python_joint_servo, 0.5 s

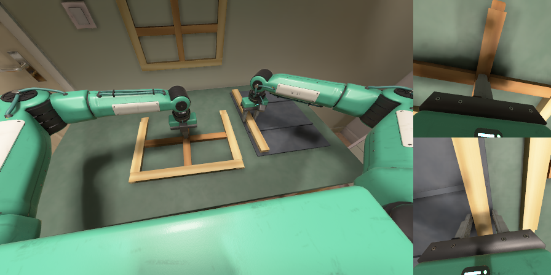R joints 84 52 -93 97 -95 83 44, 601 -307 833, -1 -1 -100, -2 100 -1, 47. L joints 88 22 -99 100 86 -80 80, 537 25 830, 0 0 -100, 1 -100 0, 0. Torso joints 560. Base. Head -9 53. Camera 124 -12 1343, 60 -9 -80, -15 -99 0
right.servo_j([1.459, 0.908, -1.619, 1.694, -1.657, 1.454, 0.773])
right.gripper.move(0.047)
left.servo_j([1.531, 0.381, -1.734, 1.754, 1.500, -1.402, 1.390])
left.gripper.move(0.000)
torso.move(0.560)
base.move(0.000, 0.000, 0.000)
head.move(-0.149, 0.920)

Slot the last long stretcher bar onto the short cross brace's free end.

right.servo_j([1.459, 0.905, -1.617, 1.690, -1.657, 1.453, 0.771])
right.gripper.move(0.027)
left.servo_j([1.507, 0.376, -1.751, 1.738, 1.482, -1.381, 1.382])
torso.move(0.558)
